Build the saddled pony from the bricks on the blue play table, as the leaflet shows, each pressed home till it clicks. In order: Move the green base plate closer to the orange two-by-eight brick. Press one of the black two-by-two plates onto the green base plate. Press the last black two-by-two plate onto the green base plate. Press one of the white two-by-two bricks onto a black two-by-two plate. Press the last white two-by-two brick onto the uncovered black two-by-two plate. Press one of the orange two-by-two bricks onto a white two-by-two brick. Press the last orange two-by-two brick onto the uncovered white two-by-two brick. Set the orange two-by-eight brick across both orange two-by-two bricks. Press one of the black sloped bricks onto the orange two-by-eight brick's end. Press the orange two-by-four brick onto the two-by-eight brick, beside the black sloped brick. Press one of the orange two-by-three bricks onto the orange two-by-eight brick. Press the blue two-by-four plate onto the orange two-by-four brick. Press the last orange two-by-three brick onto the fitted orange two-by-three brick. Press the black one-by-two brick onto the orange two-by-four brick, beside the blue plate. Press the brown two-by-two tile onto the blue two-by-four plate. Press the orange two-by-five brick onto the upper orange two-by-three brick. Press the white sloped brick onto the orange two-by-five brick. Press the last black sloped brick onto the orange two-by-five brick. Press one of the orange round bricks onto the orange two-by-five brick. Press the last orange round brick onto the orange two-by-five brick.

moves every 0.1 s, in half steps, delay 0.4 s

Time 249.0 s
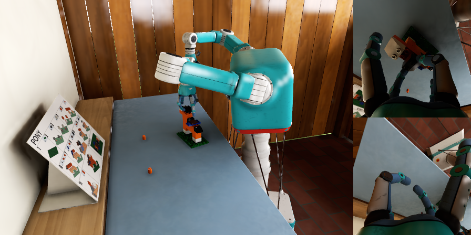C526 R514615646500600500509500400011t500487611i596500608m500512611r408500612e574568687 L506626536500600501594500535025t500520621i576500621m500481622r424500622e492557467

L502504501
L502506501
L503510499
L503514499
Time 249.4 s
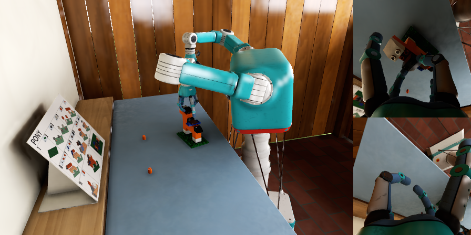C526 R514615646500600500509500400011t500487611i596500608m500512611r408500612e574568687 L506628536500600501594500535025t500520621i576500621m500481622r424500622e491557467

L501514498
L500512500
hold
L501512498
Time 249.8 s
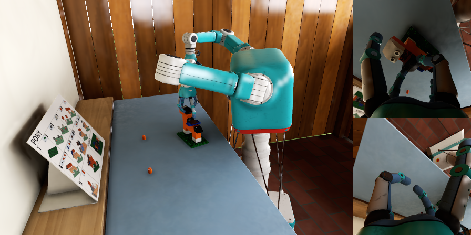C526 R514615646500600500509500400011t500487611i596500608m500512611r408500612e574568687 L506629536499600502594500535025t500520621i576500621m500481622r424500622e491558467

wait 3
L500508500t500489495m500517492
L500504500t500499500m500501500
L501502498t500501500m500499500
L501498498t500502500m500498500
Lt500503500m500497500
L502496501t500506500i506500497m500494500r494500497
Lt500507501i512500493m500493501r488500493e501494503
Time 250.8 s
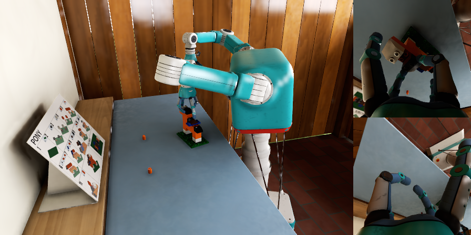C526 R514615646500600500509500400011t500487611i596500608m500512611r408500612e574568687 L506629536500600502594500535028t500521621i576500621m500479622r424500622e491559467

Lt500505501i514500492r487500492
Li512500492r488500492
Lt500501501i509500494r491500494
L501496498r493500495
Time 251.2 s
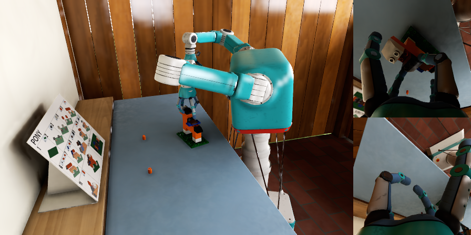C526 R514615646500600500509500400011t500487611i596500608m500512611r408500612e574568687 L506629536500600501594500535037t500526622i579500620m500475622r421500620e491559467

L503480499i503500497
L502466501i502500498r498500498
L502464501m500499500
L503468499
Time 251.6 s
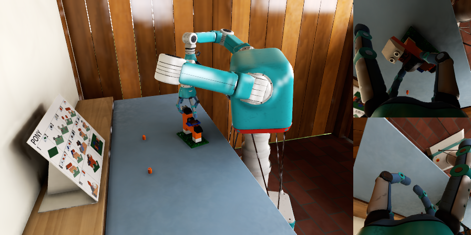C526 R514615646500600500509500400011t500487611i596500608m500512611r408500612e574568687 L506629536500600501594500535045t500530623i594500611m500471623r407500611e491558467

L503480499r498500498
hold
L500498500
hold
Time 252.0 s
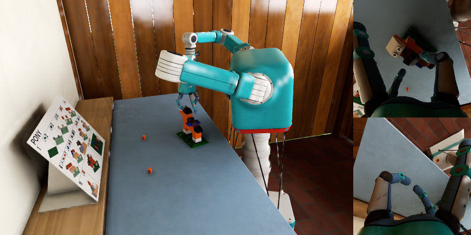C526 R514615646500600500509500400011t500487611i596500608m500512611r408500612e574568687 L506623536500600501594500535045t500530623i596500609m500471623r406500610e492555466

hold
hold
Lt500502501m500498501
Lt500513503m500488503
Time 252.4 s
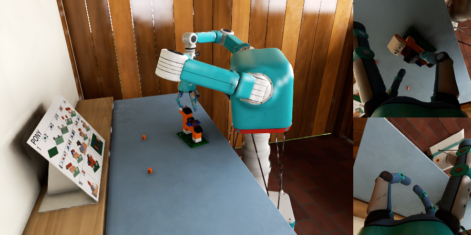C526 R514615646500600500509500400011t500487611i596500608m500512611r408500612e574568687 L506622536500600501594500535046t500530623i596500609m500470623r406500610e493554466

Lt500524504m500472504
Lt500535500m500464500
Lt500531497m500469497
Lt500518496
Lt500507497
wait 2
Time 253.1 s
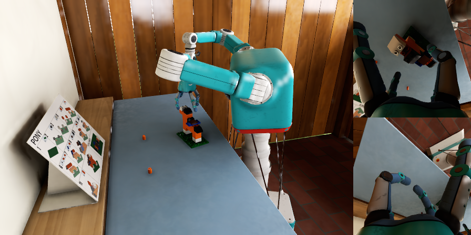C526 R514615646500600500509500400011t500487611i596500608m500512611r408500612e574568687 L506622536500600501594500535095t500554627i596500608m500445627r406500610e493554466

L490504480t500491500m500508500r498500498
L477512456t500487500m500512499
L463522435t500488500m500510499e512512432
L453526419t500492500m500510499
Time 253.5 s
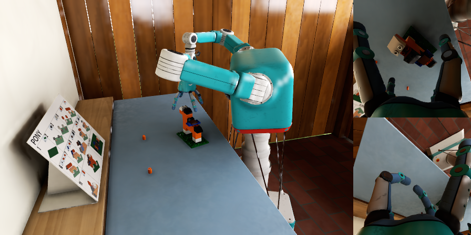C526 R514615646500600500509500400011t500487611i596500608m500512611r408500612e574568687 L506622536500600501594500535126t500572623i596500608m500428624r406500610e493554466

L448530409t500494500m500511500
L444532401498500499500t500495500m500512500
L444532401t500495500m500512500
L444532403t500494500m500512497
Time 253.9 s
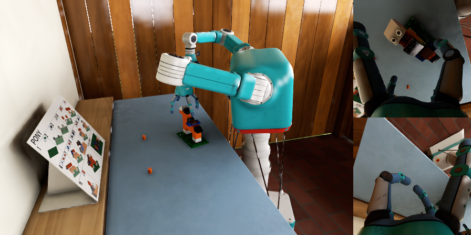C526 R514615646500600500509500400011t500487611i596500608m500512611r408500612e574568687 L503624530500600501594500535111t500562623i596500608m500437624r406500610e494556457

L443534401t500493500m500512494e542512436
L444534401t500492500m500513490e541508446
L444532403t500492498m500512491e537516453
L446530404t500493496m500511494
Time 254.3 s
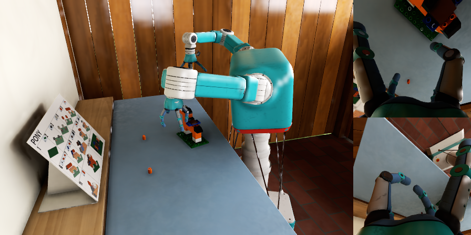C526 R514615646500600500509500400011t500487611i596500608m500512611r408500612e574568687 L491631509500600501594499535090t500554623i596500608m500450623r406500610e501562437

L449528411497500501500t500491493m500510497
L456526424t500488490m500506499
L465522440t500488492m500506500
L474520451t500491495m500505500
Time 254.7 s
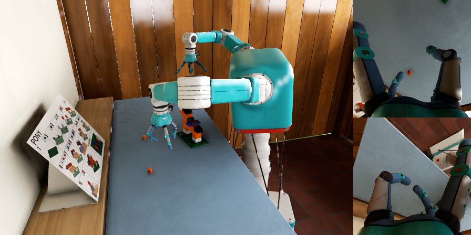C526 R514615646500600500509500400011t500487611i596500608m500512611r408500612e574568687 L477640485501600501594499535062t500544623i596500608m500468614r406500610e510565424

L483518469t500494498m500505500
L491516484t500495500
L497512495t500496500
L501504498t500498500
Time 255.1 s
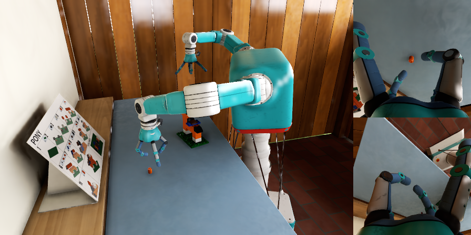C526 R514615646500600500509500400011t500487611i596500608m500512611r408500612e574568687 L467647468500600500594500535039t500530613i596500608m500477611r406500610e514569419

Lt500496498i499500501m500505497r499500499
Lt500497500i501500500m500501500r498500498
Lt500498499i500500501m500504498
Lt500495498i496500503m500507496r501500500
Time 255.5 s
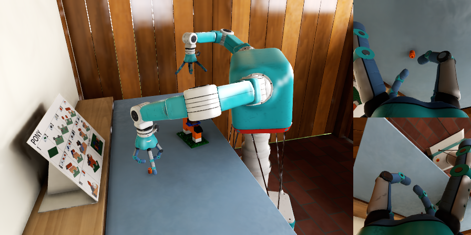C526 R514615646500600500509500400011t500487611i596500608m500512611r408500612e574568687 L464651463500600500594500535027t500523611i596500608m500482611r406500610e514570419

Lt500498501i499500500m500498501r497500497
Li501500499r497500497
L502500501i503500498r497500497
L502512501r497500497
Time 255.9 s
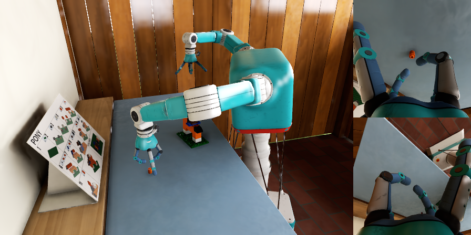C526 R514615646500600500509500400011t500487611i596500608m500512611r408500612e574568687 L464651463500600500594500535022t500519611i597500608m500484610r406500611e514571419

L502524501
L502530501r494500495
L501530503
L502522501r497500497
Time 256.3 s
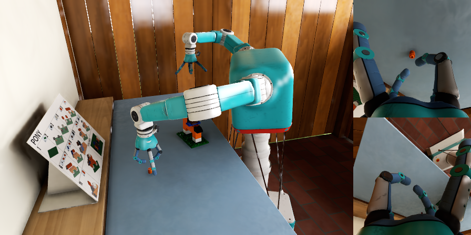C526 R514615646500600500509500400011t500487611i596500608m500512611r408500612e574568687 L464651463500600500594500535020t500517611i595500609m500484610r407500612e514571419

L502516501r498500498e494504504
Le497498503
L500500500
hold
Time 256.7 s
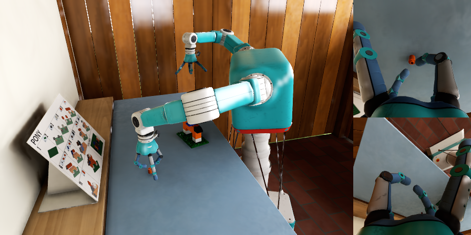C526 R514615646500600500509500400011t500487611i596500608m500512611r408500612e574568687 L464658464500600500594500535021t500517612i597500608m500483611r405500610e512573419

hold
Lt500495499m500504500r498500498
Lt500495500m500505500
Lt500495500m500505500
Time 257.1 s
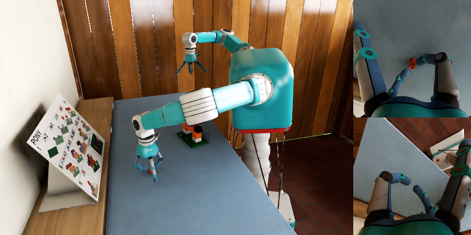C526 R514615646500600500509500400011t500487611i596500608m500512611r408500612e574568687 L464660464500600500594500535021t500517612i597500608m500483611r405500610e512574420

Lt500496500m500505500
Lt500495500m500505500r498500498
Lt500500499m500501499
Lt500497496i499500501m500506495r499500499
Lt500494494i496500503m500511491r501500501
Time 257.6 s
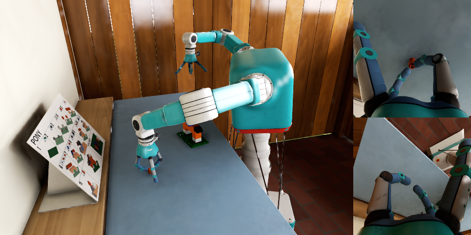C526 R514615646500600500509500400011t500487611i596500608m500512611r408500612e574568687 L464660464500600500594500535013t500513611i597500608m500487611r406500610e512574420

L502496501t500491494i493500505m500513490r504500503
L502490501i495500504r506500504
L500484500i495500504r506500504
L500480500i494500504r506500504
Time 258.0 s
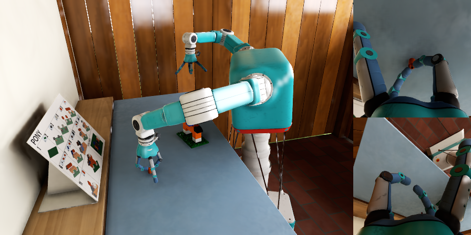C526 R514615646500600500509500400011t500487611i596500608m500512611r408500612e574568687 L464660463500600500594500535010t500512611i596500609m500488611r406500611e512574420

L502480501t500491493r506500504
L503484499i494500504r506500503
L503490499i494500503r506500503
Li494500503r506500503
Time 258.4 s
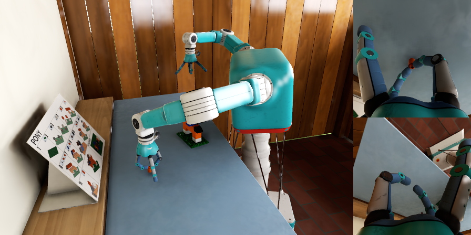C526 R514615646500600500509500400011t500487611i596500608m500512611r408500612e574568687 L464659464500600500594500535010t500512612i590500614m500488611r412500615e512573420

L500496500i494500503r505500503
Li495500503
hold
hold
